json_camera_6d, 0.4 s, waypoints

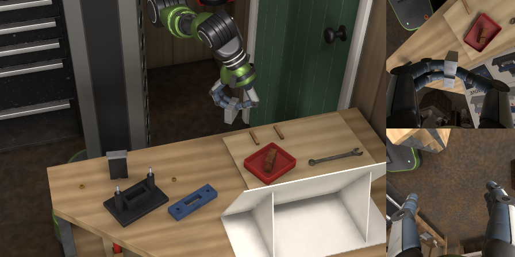R -562 102 1522, 0 74 68, -8 67 -73, 126, tips 0 -75 146, 12 74 147, -12 74 147. L 103 -54 1618, -8 71 70, 91 34 -23, 14, tips 0 15 128, 12 -16 130, -12 -16 130. Base. Camera 1285, 0 -74 -67
{"right": {"position": [-0.562, 0.102, 1.522], "rotation": [0.997, 0.057, -0.059, -0.082, 0.674, -0.734], "gripper": 0.126, "thumb": [0.000, -0.075, 0.146], "index": [0.012, 0.074, 0.147], "middle": [-0.012, 0.074, 0.147]}, "left": {"position": [0.103, -0.054, 1.618], "rotation": [0.402, -0.619, 0.675, 0.912, 0.338, -0.233], "gripper": 0.014, "thumb": [0.000, 0.015, 0.128], "index": [0.012, -0.016, 0.130], "middle": [-0.012, -0.016, 0.130]}, "base": [0.000, 0.000, 0.000]}

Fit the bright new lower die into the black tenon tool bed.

{"right": {"position": [-0.562, 0.102, 1.522], "rotation": [0.997, 0.057, -0.060, -0.082, 0.674, -0.734], "gripper": 0.126, "thumb": [0.000, -0.075, 0.146], "index": [0.012, 0.074, 0.147], "middle": [-0.012, 0.074, 0.147]}, "left": {"position": [-0.044, 0.001, 1.573], "rotation": [0.640, -0.514, 0.572, 0.764, 0.504, -0.403], "gripper": 0.001, "thumb": [0.000, -0.002, 0.117], "index": [0.012, -0.003, 0.123], "middle": [-0.012, -0.002, 0.122]}, "base": [0.000, 0.000, 0.000]}
